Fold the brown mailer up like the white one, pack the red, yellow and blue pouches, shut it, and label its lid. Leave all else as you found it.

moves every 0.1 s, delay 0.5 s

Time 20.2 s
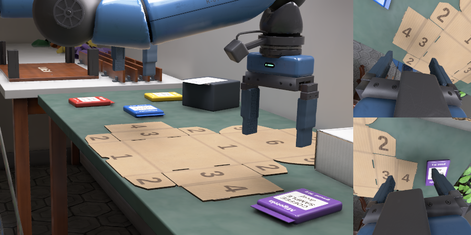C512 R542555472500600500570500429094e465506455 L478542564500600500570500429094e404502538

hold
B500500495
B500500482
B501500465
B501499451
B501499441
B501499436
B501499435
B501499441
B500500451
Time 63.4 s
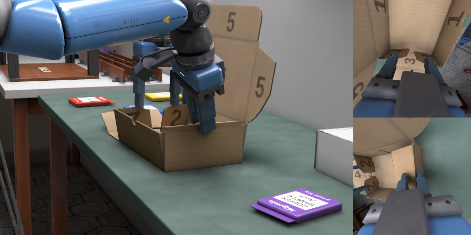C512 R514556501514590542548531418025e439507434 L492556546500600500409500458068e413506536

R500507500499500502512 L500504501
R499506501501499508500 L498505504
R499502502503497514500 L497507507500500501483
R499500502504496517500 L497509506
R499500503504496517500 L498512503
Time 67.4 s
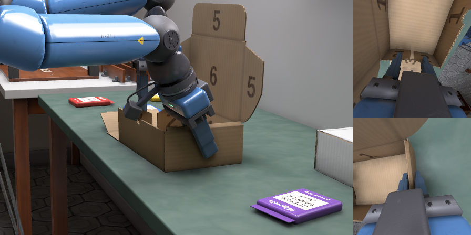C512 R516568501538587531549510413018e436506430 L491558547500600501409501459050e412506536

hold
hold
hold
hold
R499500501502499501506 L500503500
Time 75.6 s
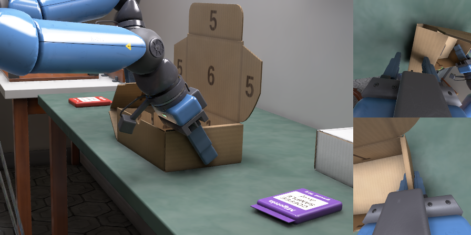C512 R517571500549583526545501411014e435506428 L482554564519591463541459419058e406506540

L515512471493500494500
L513509476497500494500
L511503480498500492500
L509501485502500493500
L507503489510499496500
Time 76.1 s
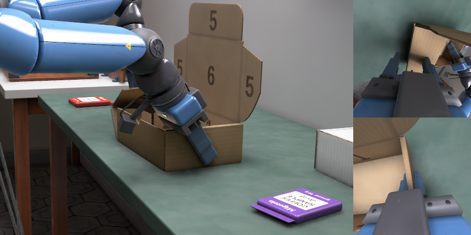C512 R517571500549583526545501411014e435506428 L485555557524586454539448424058e406506539

L505503493512499498500
L504502494
hold
hold
hold
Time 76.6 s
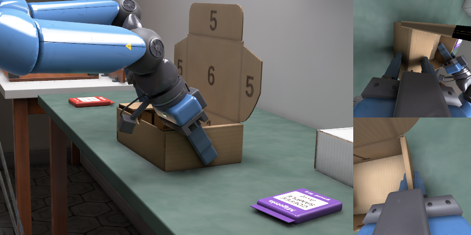C512 R517571500549583526545501411014e435506428 L491558547534582454532444424052e402507536

hold
L503504495503500500490
L504507494508499500500
L505510494510499499500
L505512495510499499500
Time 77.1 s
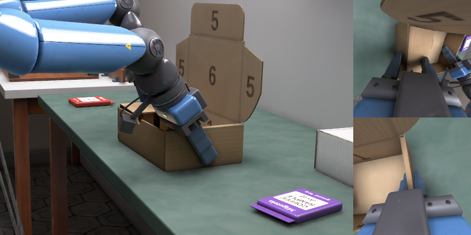C512 R517571500549583525545501410014e435506428 L492558546535586462533451419052e399507535

L505514496511498498487
L504517499513497496490
L503521502514496493490
L503526505516496492490
L502530509517496493490
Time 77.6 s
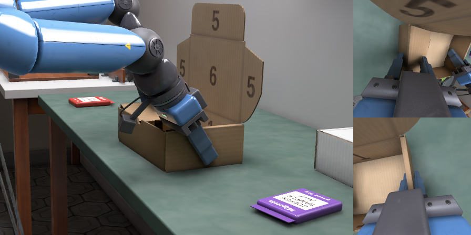C512 R517571499550583525544500410014e435506428 L492560546535591478535466413044e397507534

L502531511517495495490
L503513510516494494484
L498505509515493495500
L499503504510495497491
L500503503504498499492
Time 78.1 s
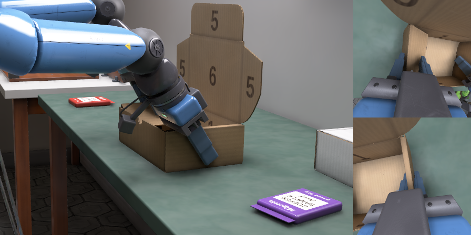C512 R517571499550583525544501410014e435506429 L492563548546589502538482409032e388506532

L502504502
L501507502
L501512501
R500506501 L501517501
L501522501
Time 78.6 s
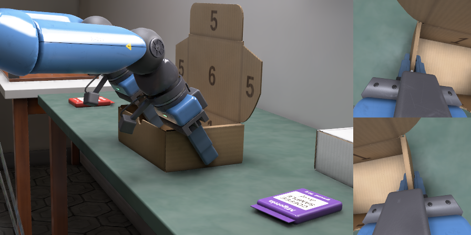C512 R517571500549583526545501411014e435506428 L492568551552582525545499411014e383505534

L501524501
L501523501
L501522501
L501520501
L501512501
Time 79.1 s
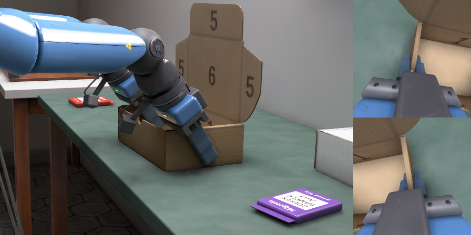C512 R517571500549583526545501411014e435506428 L492569551553581526545499411013e383505534

L502504501
L502502501
hold
hold
L503497500500501499510
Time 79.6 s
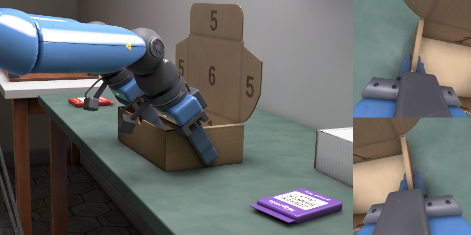C512 R517571500549583526545501411014e435506428 L492570551551582526546500411013e384506534

L503493500
L503493500500501499493
hold
L501502500500500499488
L500507501
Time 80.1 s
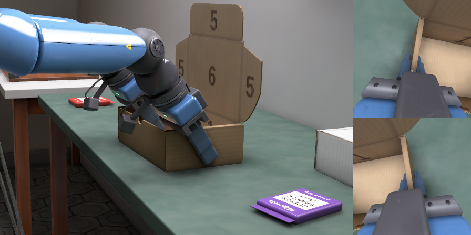C512 R517571500549583526545501411014e435506428 L492570551551582526545500411013e384506534

L501511499
L501517499
L501522499500500500497
L501523499
L501523499
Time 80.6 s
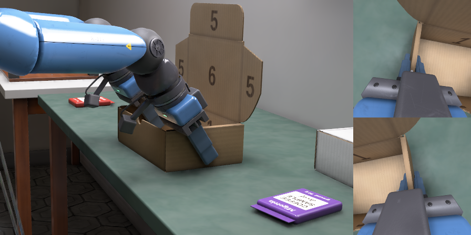C512 R517571500549583526545501411014e435506428 L492569551551582526545500411012e384505534

L501522500500501500495
L501517500
L501510500500500499500
L502506500
L502505500
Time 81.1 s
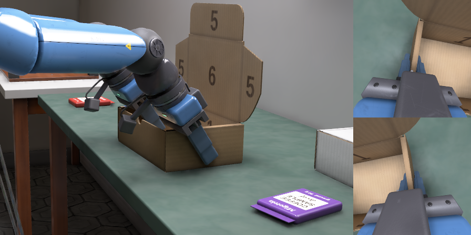C512 R517571500549583526545501411014e435506428 L492571551551582526545500411014e385505534

hold
hold
R500506500501500498511 L502505499500501499511
hold
hold
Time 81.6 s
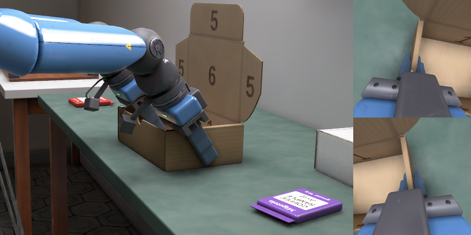C512 R517571500549583526545501411014e435506428 L492571551550582526545500411013e384506534

hold
hold
hold
R500502499500501499540 L501500501501499499540
R500494499500501499540 L500490501501499499540
R499481498501500498531 L499475500501499498531
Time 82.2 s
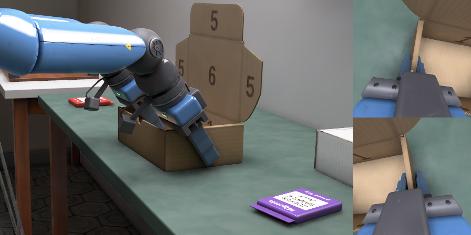C512 R517571500549583526545501411025e435506428 L492571551550583526545500411016e385506534

R498468498 L497461499501499499500
R497463498500500499530 L492457505500500501530
R497464499 L487463517499500504500
R498471500 L484477529498500506500
R499479500 L481492539497500507500
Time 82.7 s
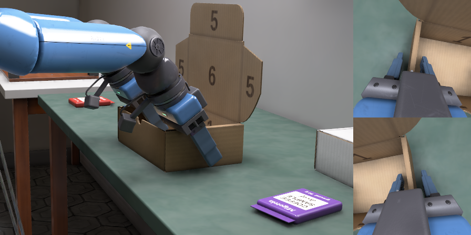C512 R517570500549583526545502411053e434506427 L492569551551583525544500410053e384506534

R500488500 L479502544497499507500
R500495500 L479505544497499507500
L478505544497500507500
L478505544497500506500
L477505545498499507500
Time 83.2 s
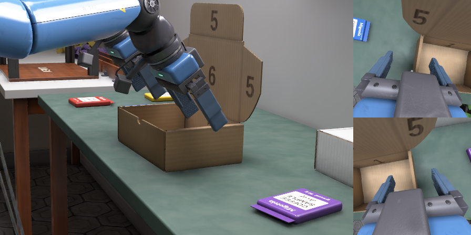C512 R515552499550582527545502411094e432505425 L487550557547585523544500410094e380505532

L478505545498499507500
L478505545497500507500
L478505545497500507500
L478505545498499507500
L478504544498499507500
